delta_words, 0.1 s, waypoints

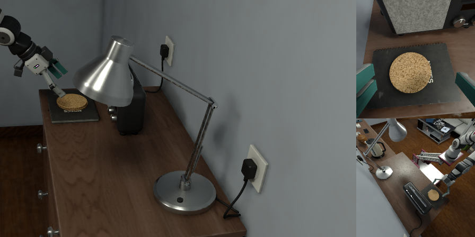R -283 714 1388, 64 74 20, 22 8 -97, 120. Camera 806, 6 49 87, 99 -13 0

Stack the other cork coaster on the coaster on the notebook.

R left 24 up 27 near 20 tipaway 0
